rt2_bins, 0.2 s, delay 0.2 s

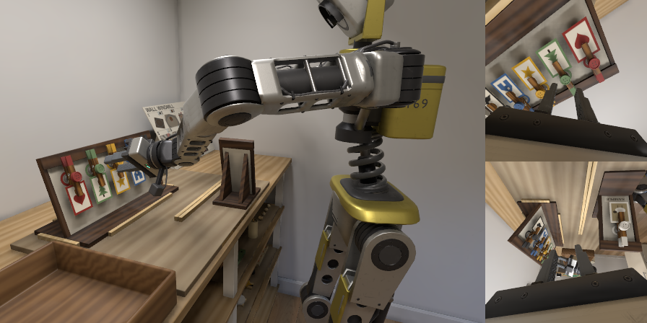R 464 -243 274, 26 56 -78, -96 13 -23, 34. L 638 67 181, 93 -25 -26, 36 64 68, 34. Base. Camera 277 785 406, 5 -96 -27, -100 -6 2

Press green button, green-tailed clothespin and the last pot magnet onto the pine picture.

0 128 128 128 128 128 128 176 108 133 148 128 128 128 175 128 128 128
